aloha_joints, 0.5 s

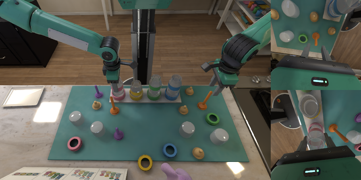R joints 86 36 -116 117 -107 66 -5, 452 -137 109, 0 0 -100, 100 0 0, 58. L joints 84 57 -104 112 -101 73 -33, 514 288 155, 0 0 -100, -100 0 0, 40. Torso joints 857. Base. Camera 905 -28 668, -60 -3 -80, -2 100 -2
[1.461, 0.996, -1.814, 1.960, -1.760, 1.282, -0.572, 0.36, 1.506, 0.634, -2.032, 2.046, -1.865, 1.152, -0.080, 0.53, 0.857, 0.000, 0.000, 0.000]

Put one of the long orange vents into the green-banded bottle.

[1.386, 0.966, -1.836, 1.914, -1.826, 1.217, -0.561, 0.36, 1.441, 0.624, -2.054, 2.007, -1.935, 1.111, -0.075, 0.46, 0.857, 0.000, 0.000, 0.000]
